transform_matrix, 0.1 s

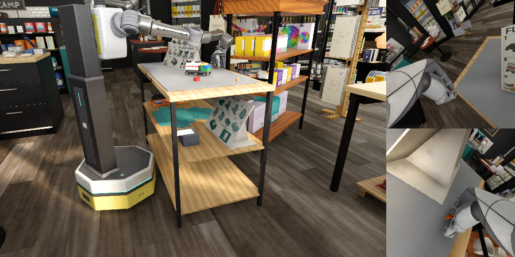R 780 -325 869, 0 0 -100, 26 97 0, 4, tips 17 36 122, 18 66 124, 7 47 80, -11 43 71. L 558 277 1150, 0 1 -100, -82 -57 0, 0, tips 17 -40 134, 17 -61 135, 7 -47 80, -11 -43 71. Base. Camera -815 -1491 1167, 69 61 -38, 66 -75 -2
right matrix: -0.966 0.260 -0.001 0.780 0.260 0.966 -0.004 -0.325 0.000 -0.004 -1.000 0.869; gripper: 0.004; thumb: 0.017 0.036 0.122; index: 0.018 0.066 0.124; middle: 0.007 0.047 0.080; ring: -0.011 0.043 0.071
left matrix: 0.575 -0.818 -0.002 0.558 -0.818 -0.575 0.006 0.277 -0.006 -0.002 -1.000 1.150; gripper: 0.000; thumb: 0.017 -0.040 0.134; index: 0.017 -0.061 0.135; middle: 0.007 -0.047 0.080; ring: -0.011 -0.043 0.071
base: 0.000 0.000 0.000

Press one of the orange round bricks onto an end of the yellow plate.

right matrix: -0.966 0.260 -0.001 0.780 0.260 0.966 -0.004 -0.325 0.000 -0.005 -1.000 0.875; gripper: 0.000; thumb: 0.017 0.042 0.120; index: 0.019 0.059 0.121; middle: 0.007 0.047 0.077; ring: -0.011 0.043 0.068
left matrix: 0.575 -0.818 -0.002 0.558 -0.818 -0.575 0.005 0.276 -0.005 -0.002 -1.000 1.150; middle: 0.007 -0.048 0.080
